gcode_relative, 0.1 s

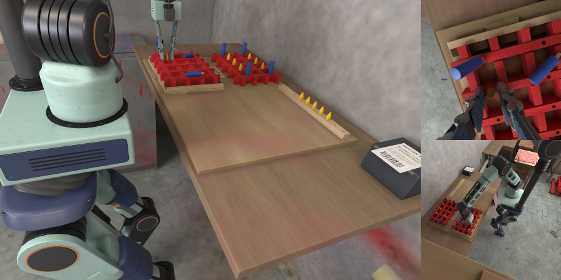R 303 459 934, 1 -2 -100, 100 0 1, 24. Base. Camera 64 -506 1273, 35 73 -59, 93 -36 10

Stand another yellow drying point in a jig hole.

G91 G1 X0.5 Y-0.7 Z11.0
